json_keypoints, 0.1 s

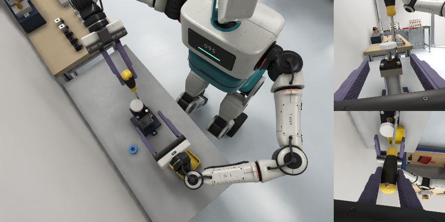R 434 -113 340, 24 73 -64, -95 31 0, 33. L 475 -17 171, -20 -98 0, -98 20 1, 90. Base. Camera 592 265 961, -23 -31 -92, -66 75 -9
{"right": {"points": [405.4, -201.0, 416.2, 459.2, -121.2, 339.9, 409.2, -104.8, 339.9]}, "left": {"points": [499.5, 100.5, 171.9, 421.1, -5.8, 171.9, 529.1, -28.2, 170.9]}, "base": [0.0, 0.0, 0.000]}

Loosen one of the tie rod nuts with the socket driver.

{"right": {"points": [419.9, -204.9, 415.8, 445.6, -114.9, 340.0, 425.5, -111.8, 339.7]}, "left": {"points": [499.6, 100.6, 171.6, 421.1, -5.6, 171.6, 529.1, -28.1, 170.7]}}
